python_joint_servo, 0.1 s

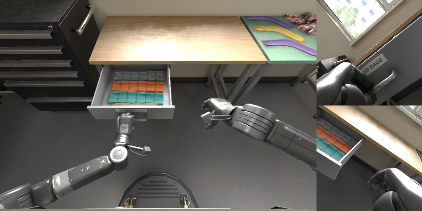R joints 28 57 -42 142 25 -82 66, 370 -192 832, 5 11 -99, 100 0 5, 63, tips 15 8 124, 21 86 125, 4 86 125, -13 87 122, -28 88 109. L joints 13 36 -63 107 -58 -60 95, 434 132 689, 64 1 -77, -77 1 -64, 0, tips 16 -38 124, 22 -50 125, 4 -50 124, -12 -53 121, -28 -53 110. Torso joints 246. Base. Head 0 52. Camera 105 0 1322, 55 0 -84, 0 -100 0
right.servo_j([0.480, 0.992, -0.737, 2.471, 0.444, -1.436, 1.152])
right.gripper.move(0.063)
right.move_thumb(0.015, 0.008, 0.124)
right.move_index(0.021, 0.086, 0.125)
right.move_middle(0.004, 0.086, 0.125)
right.move_ring(-0.013, 0.087, 0.122)
right.move_little(-0.028, 0.088, 0.109)
left.servo_j([0.223, 0.620, -1.094, 1.861, -1.009, -1.046, 1.656])
left.gripper.move(0.000)
left.move_thumb(0.016, -0.038, 0.124)
left.move_index(0.022, -0.050, 0.125)
left.move_middle(0.004, -0.050, 0.124)
left.move_ring(-0.012, -0.053, 0.121)
left.move_little(-0.028, -0.053, 0.110)
torso.move(0.246)
base.move(0.000, 0.000, 0.000)
head.move(0.000, 0.907)

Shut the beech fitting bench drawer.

right.servo_j([0.480, 0.992, -0.738, 2.471, 0.444, -1.435, 1.152])
right.move_middle(0.004, 0.085, 0.125)
right.move_little(-0.027, 0.088, 0.109)
left.servo_j([0.255, 0.602, -1.075, 1.826, -0.979, -1.017, 1.658])
left.move_thumb(0.020, -0.071, 0.108)
left.move_index(0.019, -0.035, 0.117)
left.move_middle(0.005, -0.046, 0.122)
left.move_ring(-0.012, -0.049, 0.120)
left.move_little(-0.027, -0.049, 0.108)
head.move(-0.002, 0.906)
